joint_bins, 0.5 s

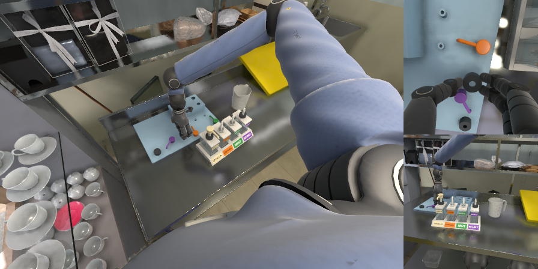R joints 96 32 -121 110 -62 -5 -30, 683 -151 76, 1 1 -100, -97 -25 -1, 33, tips 0 -27 177, 15 28 178, -15 29 178. Torso joints 851. Head -24 53. Camera 126 -35 808, 54 -24 -81, -40 -92 0

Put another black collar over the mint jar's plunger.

161 150 134 153 109 150 131 30 128 128 128 128 128 128 128 128 128 123 128 128
